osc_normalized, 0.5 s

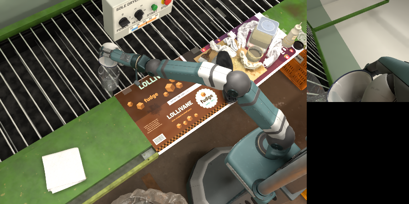R 788 377 158, 71 14 -69, 51 56 65, 74, tips 15 0 125, 21 89 126, 4 90 126. Camera 35 803 1389, 33 -33 -89, -59 -80 8

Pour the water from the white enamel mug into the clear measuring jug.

[-0.039, 0.046, 0.018, -0.205, -0.235, 0.068, -0.25, 0.000, 0.000, 0.000, 0.000, 0.000, 0.000, 0.000, 0.000, 0.000]
